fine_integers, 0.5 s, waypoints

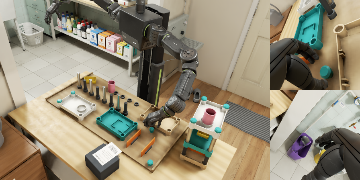R 501 -380 1172, 0 0 -100, 97 25 0, 81, tips 13 -10 103, 18 89 104, 3 90 105, -11 90 102, -24 88 86. L 401 584 903, 0 0 -100, -71 71 0, 42, tips 12 -11 104, 20 -66 105, 6 -66 105, -8 -34 55, -18 -33 50. Base. Camera 1049 1180 1796, -52 -61 -61, -79 61 6
50067,-37950,117189,19174,24876,2,8060,1254,-1036,10329,1774,8901,10427,332,8964,10528,-1054,8992,10217,-2367,8785,8576,40124,58439,90308,12047,-29009,-15,4248,1227,-1117,10442,1976,-6616,10490,552,-6633,10497,-845,-3355,5526,-1826,-3319,5006,0,0,0

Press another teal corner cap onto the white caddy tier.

50081,-37948,117182,19182,24886,14,8060,1252,-1034,10329,1776,8898,10428,330,8961,10528,-1056,8989,10218,-2368,8783,8577,40215,58349,87790,11938,-29077,85,2765,1236,-1859,10443,1974,-5865,10488,550,-5692,10497,-849,-3382,5542,-1775,-3299,4987,-5,22,1
